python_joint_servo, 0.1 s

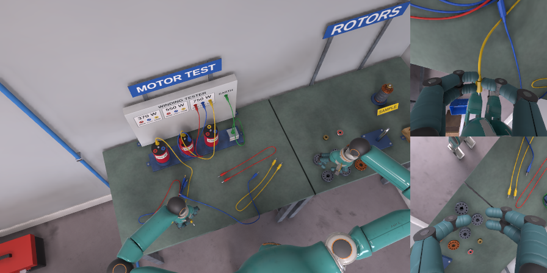R joints 120 116 -87 119 115 -81 -18, 398 -383 192, 8 20 -98, 69 70 20, 22, tips 0 -20 130, 12 19 130, -12 19 131. L joints 108 92 -83 128 -78 74 -13, 396 253 91, -5 -10 -99, 33 -94 8, 4, tips 0 13 130, 12 -8 130, -12 -10 131. Torso joints 395. Base. Camera 80 200 1548, 42 -8 -90, -30 -95 -5
right.servo_j([2.087, 2.028, -1.510, 2.069, 2.014, -1.417, -0.319])
right.gripper.move(0.022)
right.move_thumb(0.000, -0.020, 0.130)
right.move_index(0.012, 0.019, 0.130)
right.move_middle(-0.012, 0.019, 0.131)
left.servo_j([1.878, 1.600, -1.456, 2.228, -1.357, 1.296, -0.225])
left.gripper.move(0.004)
left.move_thumb(0.000, 0.013, 0.130)
left.move_index(0.012, -0.008, 0.130)
left.move_middle(-0.012, -0.010, 0.131)
torso.move(0.395)
base.move(0.000, 0.000, 0.000)

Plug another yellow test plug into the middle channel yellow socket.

right.move_thumb(0.000, -0.021, 0.130)
right.move_middle(-0.012, 0.019, 0.130)
left.servo_j([1.882, 1.632, -1.415, 2.209, -1.279, 1.234, 0.058])
left.gripper.move(0.000)
left.move_thumb(0.000, -0.004, 0.118)
left.move_index(0.012, 0.003, 0.123)
left.move_middle(-0.012, 0.006, 0.122)
